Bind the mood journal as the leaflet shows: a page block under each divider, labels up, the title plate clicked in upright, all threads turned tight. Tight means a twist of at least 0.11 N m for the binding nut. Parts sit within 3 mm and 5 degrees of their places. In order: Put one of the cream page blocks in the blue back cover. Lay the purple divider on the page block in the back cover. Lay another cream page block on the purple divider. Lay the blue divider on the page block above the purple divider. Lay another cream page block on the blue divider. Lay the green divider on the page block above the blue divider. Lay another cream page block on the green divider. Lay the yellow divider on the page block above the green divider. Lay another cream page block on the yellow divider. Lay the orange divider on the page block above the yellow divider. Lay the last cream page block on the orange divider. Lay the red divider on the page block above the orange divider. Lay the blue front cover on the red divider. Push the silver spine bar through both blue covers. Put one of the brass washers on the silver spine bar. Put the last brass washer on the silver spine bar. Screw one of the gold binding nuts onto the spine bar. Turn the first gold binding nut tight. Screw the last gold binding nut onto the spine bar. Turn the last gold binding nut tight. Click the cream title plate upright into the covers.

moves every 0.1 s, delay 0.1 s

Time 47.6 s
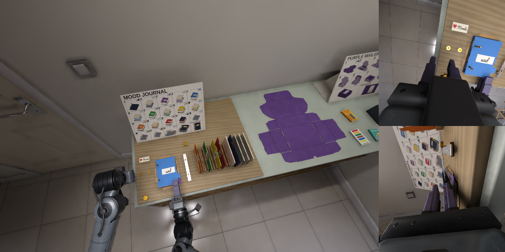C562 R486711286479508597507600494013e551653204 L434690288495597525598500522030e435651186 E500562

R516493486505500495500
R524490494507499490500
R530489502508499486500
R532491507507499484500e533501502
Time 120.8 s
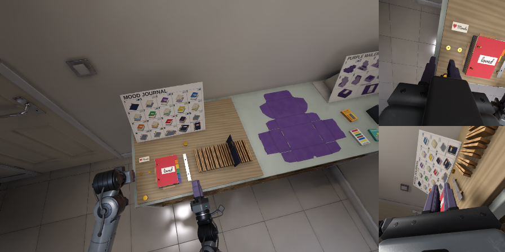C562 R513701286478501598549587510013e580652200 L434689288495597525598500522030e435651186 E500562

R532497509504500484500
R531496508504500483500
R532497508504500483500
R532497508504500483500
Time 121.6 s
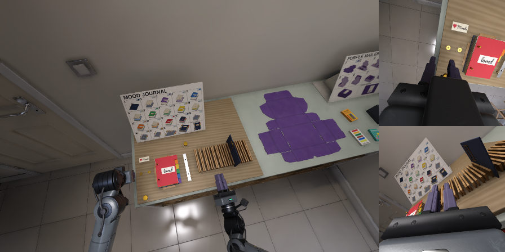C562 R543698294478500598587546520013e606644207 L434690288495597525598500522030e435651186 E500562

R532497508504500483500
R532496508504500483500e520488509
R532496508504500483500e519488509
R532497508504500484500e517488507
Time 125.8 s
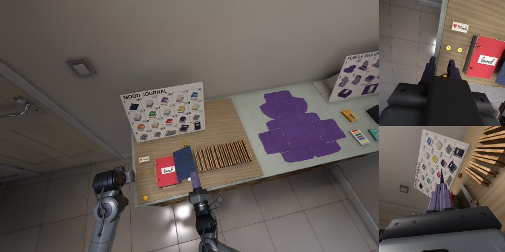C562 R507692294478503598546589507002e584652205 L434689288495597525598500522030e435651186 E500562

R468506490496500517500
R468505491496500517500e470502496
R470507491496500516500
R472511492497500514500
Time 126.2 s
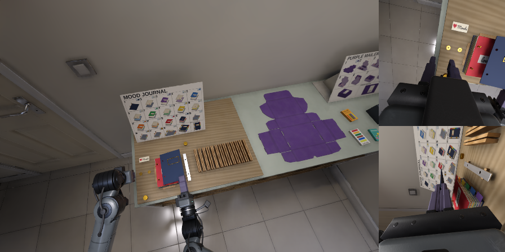C562 R493695289478503597521598501002e570654202 L434690288495597525598500522030e435651186 E500562

R481515494497500510500
R492516498
R499513500
hold
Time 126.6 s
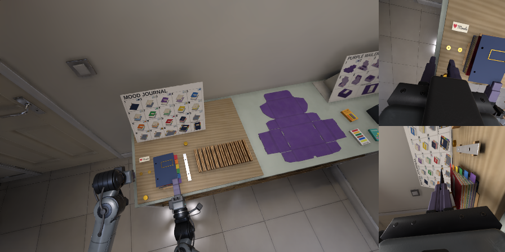C562 R487702287478504597509600498002e559653200 L434690288495597525598500522030e435651186 E500562

R500501500
hold
hold
R501503501501501500500
R501505501
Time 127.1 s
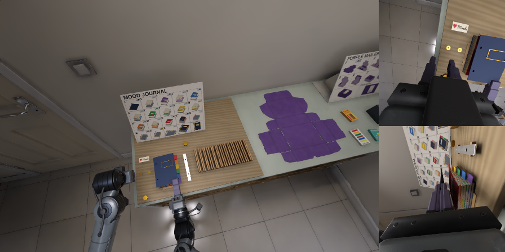C562 R486702287478504597509600498002e558653200 L434690288495597525598500522030e435651186 E500562

R500506501
R500507500
R500505500
hold
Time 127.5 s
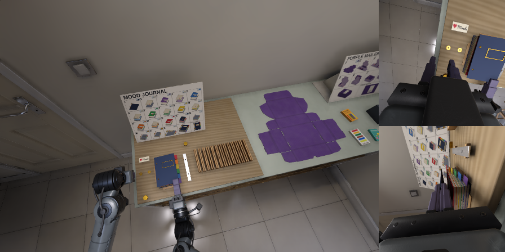C562 R487705288478503598509600499002e554653201 L434690288495597525598500522030e435651186 E500562

hold
R500500500500500500511
R500500500
hold
hold
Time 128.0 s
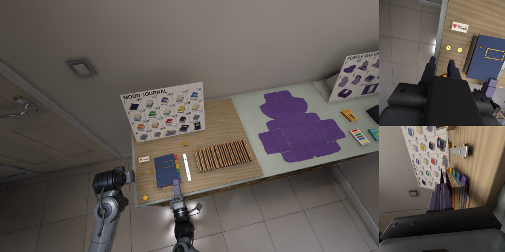C562 R487706288478503598510600499007e554653201 L434690288495597525598500522030e435651186 E500562

R500500499 L501500500
R502499493 L507501502
R503499486 L516502504498500500500
R504500480500500498500 L528504507496500500500
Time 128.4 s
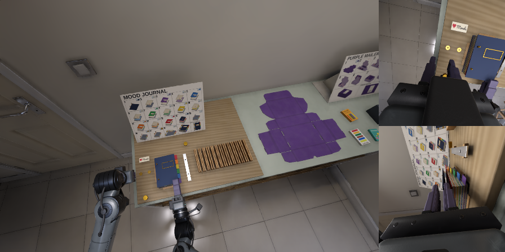C562 R487705287478503598509600499013e555653200 L436690289495597525598500522030e434651186 E500562

R504500479500499495500 L537505511496500499500
R503500481500499492500 L543506513495500498500
R503500484500499490500 L548507513494500498500
R501500486500498489500 L549507514494500499500
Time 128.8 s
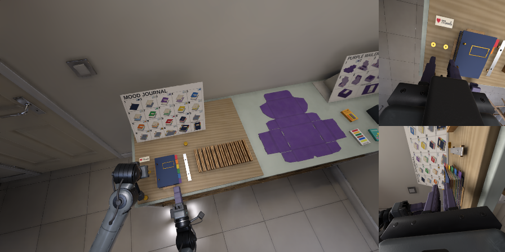C562 R489705278478505597517599498013e558653195 L451692293496598518598500522030e427652198 E500562

R501500487500498489500 L548506514494500499500
R502501486500498488500 L549506513494500498500
R502501485500498488500 L549507512494500498500
R502501485500498489500 L547508513494500498500
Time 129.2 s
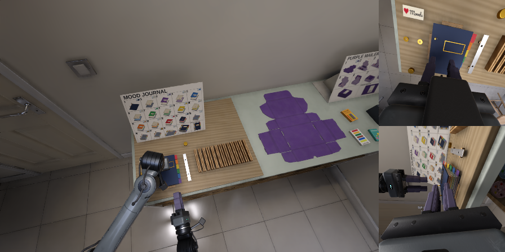C562 R489705272476509597534594499013e563652193 L472695299497600509598501522030e434653215 E500562

R501500486500499489500 L544509513495500498500
R501500487500499489500 L539514510497500499500
R501500486500498489500 L531520507498500499500
R502501485500498489500 L522524505
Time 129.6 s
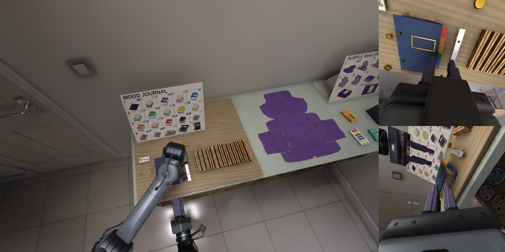C562 R490706265476514596550587500013e565652191 L492700304499600502598501522030e447652226 E500562

R502501485500498488500 L516525504
R500500485500498488500e503497489 L511522503500500500500
R501500486500498489500e502497489 L508516502
R502501486500498489500e502498492 L504508500
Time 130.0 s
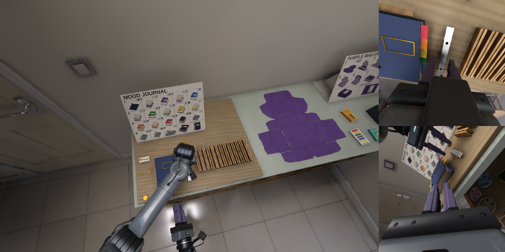C562 R491706259476518595565576502013e567651187 L500711306499600500598501522030e455651229 E500562

R502501486500498489500e502497489
R502500486500499489500e501496486
R501500486500499489500e500496489
R501500486500498489500e500497492
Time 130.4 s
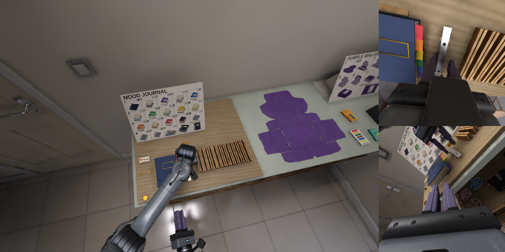C562 R492706252477522595577564504013e568650182 L501713307499600500598501522030e456651229 E500562

R502500487500498489500e501496490
R502501489500499491500e500496489 L500501500
R501501491500499493500e499497490
hold
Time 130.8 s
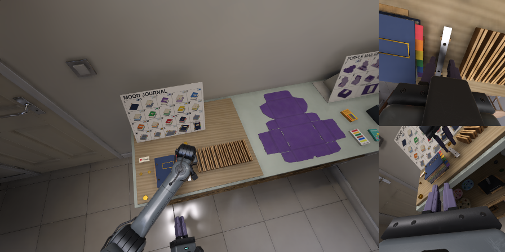C562 R492706246479526594586551506013e569648178 L501713306499600500598500522030e456651229 E500562

hold
hold
hold
L500505500
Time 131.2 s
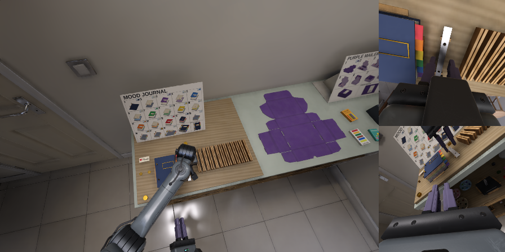C562 R492706246479526594587548506013e569647177 L501713307499600500598500522030e456651229 E500562

L499510500
L499511500
L499510500
L500506500
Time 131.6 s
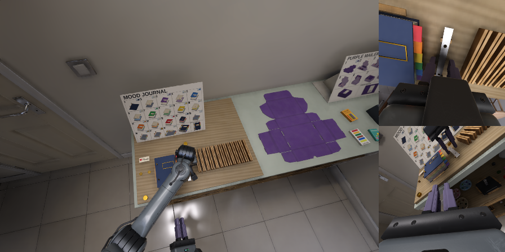C562 R492706245479526594587548506013e569647177 L501716306499600500598501522030e457651229 E500562

L500502500
hold
hold
L500500500500500500470
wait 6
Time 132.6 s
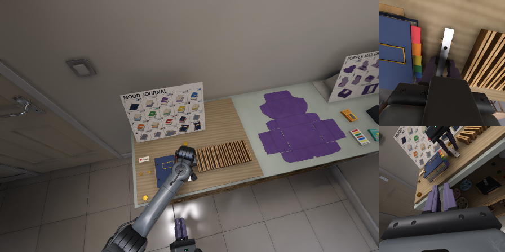C562 R492706246479526594587548506013e569647177 L500718307499600500598501522030e457651229 E500562

hold
hold
hold
L500496500
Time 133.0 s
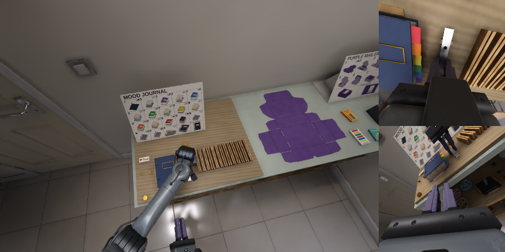C562 R492706246479526594587548506013e569647177 L500718307499600500598501522015e457651229 E500562

L500489500
L500479500
L500468500
L492465499
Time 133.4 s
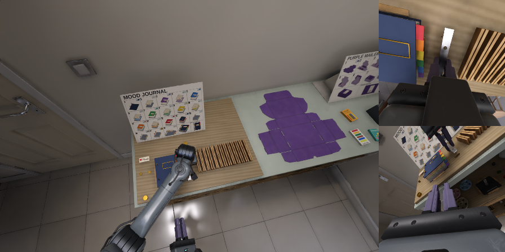C562 R492706245479526594587548506013e569647177 L500711306499600501598500522015e456651229 E500562

L477471495
L463483492
L455494490
L453500489
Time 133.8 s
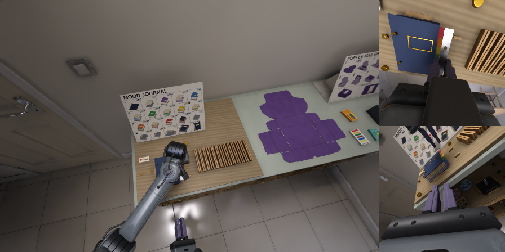C562 R492706246479526594587548506013e569648177 L489700304500600501598500522015e448652226 E500562

L453501489
L455503490
L459505491
L471508493
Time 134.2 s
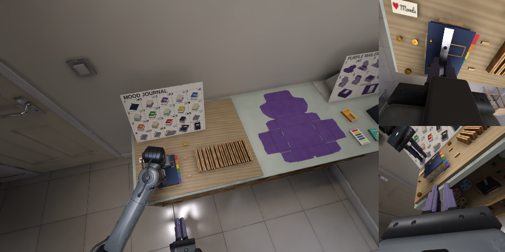C562 R492706246479526594587548506013e569647177 L469701299500600500598500522015e440654216 E500562

L487512497
L497511500
hold
L500501500
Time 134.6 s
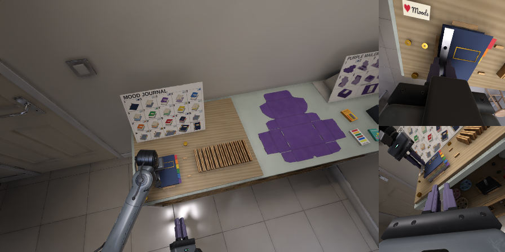C562 R492706246479526594587548506013e569647177 L463705298499600500598501522015e440654211 E500562

hold
hold
L500505500
L500509500
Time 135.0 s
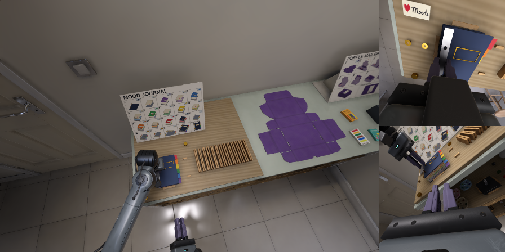C562 R492706246479526594587548506013e569647177 L463705298499600500598501522015e440654211 E500562

L500510499
L500510500
L500506500
hold
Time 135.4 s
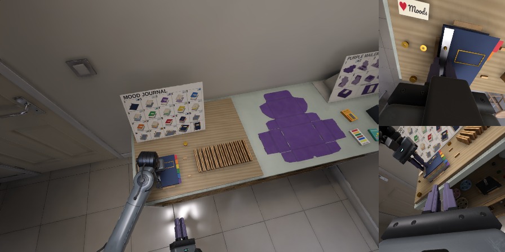C562 R492706245479526594587548506013e569647177 L463710298499600500598501522015e441654211 E500562

L500500500
hold
L500500500500500500513
hold
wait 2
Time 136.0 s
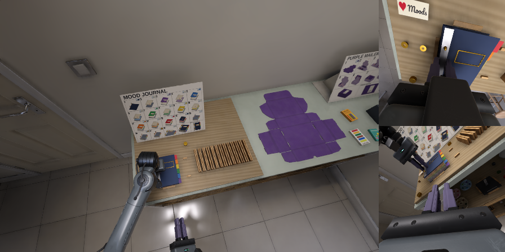C562 R492706246479526594587548506013e569647177 L463710298499600500598501522020e441654211 E500562

L500499500
L500492500
L497484501
L483483502
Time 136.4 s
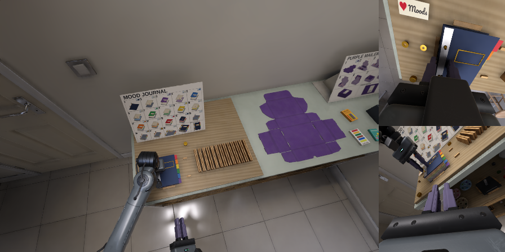C562 R492706245479526594587548506013e569647177 L463708298499600500598501522028e440654211 E500562

L469488503
L470504502
L479519502
L490524501
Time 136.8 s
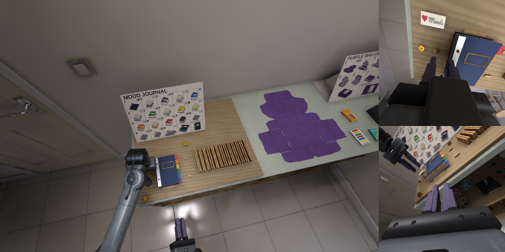C562 R492706246479526594587548506013e569647177 L453704299499600501598500522028e439654210 E500562

L496520500
L499511499
hold
hold
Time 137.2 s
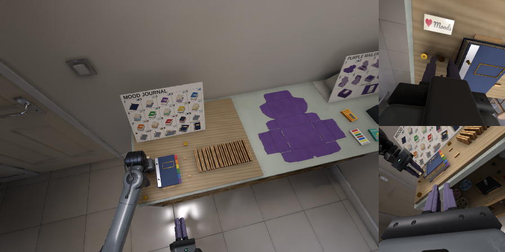C562 R492706246479526594587548506013e569647177 L450713299499600500598500522028e442654209 E500562

hold
L500505501
L500510501
L500511500
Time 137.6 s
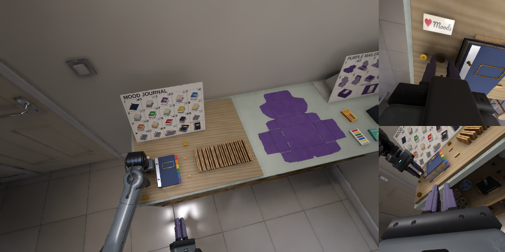C562 R492706246479526594587548506013e569647177 L450714299499600500598501522028e442654209 E500562

L500510500
L499506500
hold
hold
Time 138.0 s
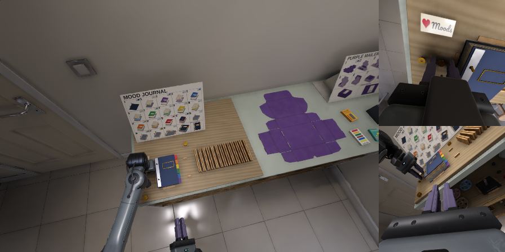C562 R492706246479526594587548506013e569647177 L450718299499600500598501522028e443654210 E500562

L500500500
L500500500500500500472
hold
L500500500
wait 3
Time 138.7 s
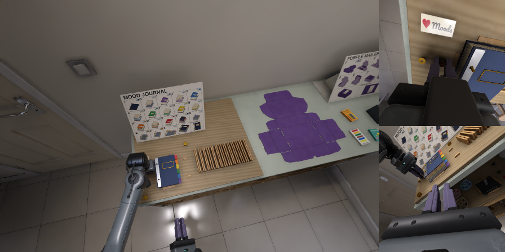C562 R492706246479526594587548506013e569647177 L450718299499600500598501522015e443654210 E500562

L500499500
L500491500
L500482500
L500469501
L504460503
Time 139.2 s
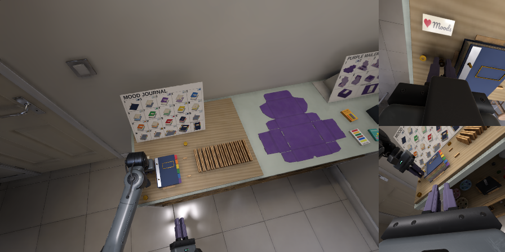C562 R492706246479526594587548506013e569647177 L450714299499600501598501522015e442654209 E500562

L516467512
L526482520
L526494520
L518500513
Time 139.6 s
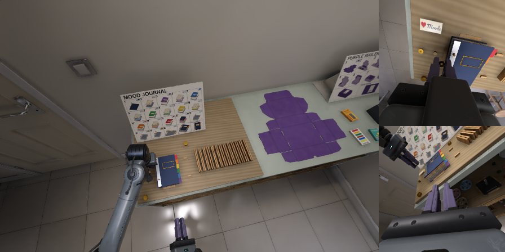C562 R492706246479526594587548506013e569647177 L457700305499600500598501522015e440654218 E500562

L508502506
hold
hold
hold
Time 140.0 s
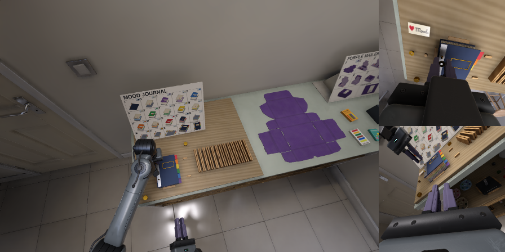C562 R492706246479526594587548506013e569647177 L461700308499600500598501522015e441653220 E500562

L501507500
L501513500
L500515500
L500514500
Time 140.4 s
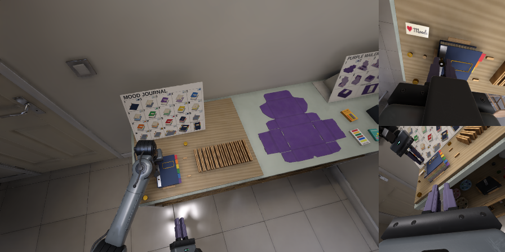C562 R492706246479526594587548506013e569647177 L461705308499600500598501522015e442653220 E500562

L500512501
L500510500
L500505500
hold
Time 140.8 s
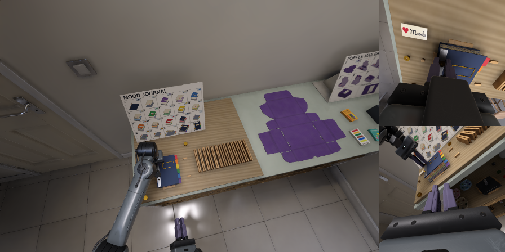C562 R492706246479526594587548506013e569647177 L461709308499600500598501522015e443653220 E500562

hold
L500503500500500500513
hold
hold
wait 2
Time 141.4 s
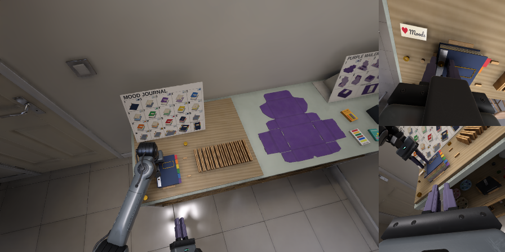C562 R492706246479526594587548506013e569647177 L461709308499600500598501522028e443653220 E500562

hold
L499495500
L499487499
L491484495
L477486489
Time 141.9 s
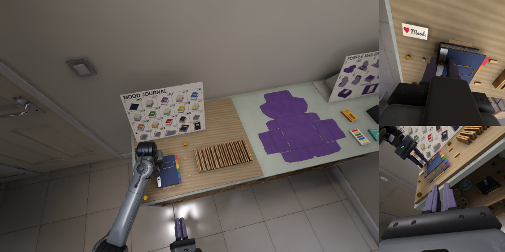C562 R492706246479526594587548506013e569647177 L460706308499600501598500522028e442654218 E500562

L464491482
L457496478
L462506480
L474518486
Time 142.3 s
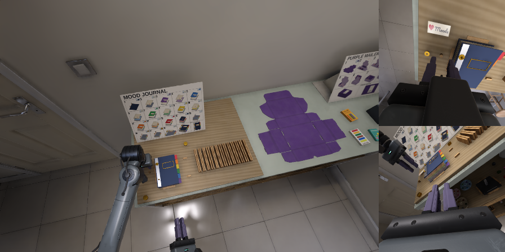C562 R492706245479526594587548506013e569648177 L446702301500600501598500522028e439654211 E500562

L486524493
L495522498
L499515500
L500506500
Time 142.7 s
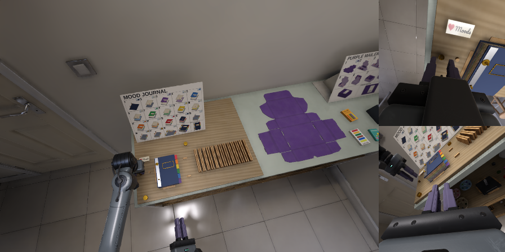C562 R492706246479526594587548506013e569647177 L439711297500600500598500522028e441654206 E500562

hold
L500500500
hold
L500503500
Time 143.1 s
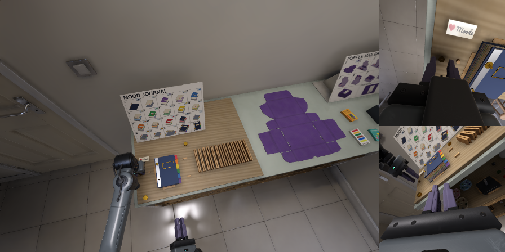C562 R492706246479526594587548506013e569647177 L439713297499600500598500522028e442654206 E500562

L500507500
L500510500
L500511500
L500508500
